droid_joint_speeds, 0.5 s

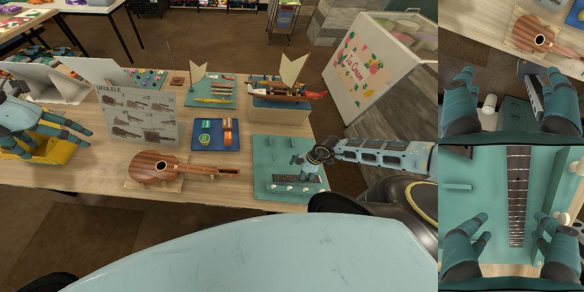R joints 76 95 -122 112 -110 47 41, 276 -444 850, 0 1 -100, -96 29 0, 74, tips 19 -45 131, 19 45 132, -19 45 131, -19 -44 131. L joints 106 73 -90 110 -80 103 -52, 423 330 1183, 0 0 -100, 0 -100 0, 112, tips 19 66 131, 19 -66 131, -19 -66 131, -19 66 131. Torso joints 811. Base. Head -15 58. Camera 119 -19 1497, 51 -14 -85, -26 -97 0

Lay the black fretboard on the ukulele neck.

[-0.05, -0.06, -0.03, -0.08, 0.02, -0.09, -0.01, 0.34, 0.000, 0.000, 0.000, 0.000, 0.000, 0.000, 0.000, 0.000, 0.000, 0.000, 0.000, 0.000, 0.00, 0.00, 0.00, 0.00, 0.00, 0.00, 0.00, 0.00, 0.000, 0.000, 0.000, 0.000, 0.000, 0.000, 0.000, 0.000, 0.000, 0.000, 0.000, 0.000, 0.000, 0.000, 0.000, 0.000, 0.00, 0.00]
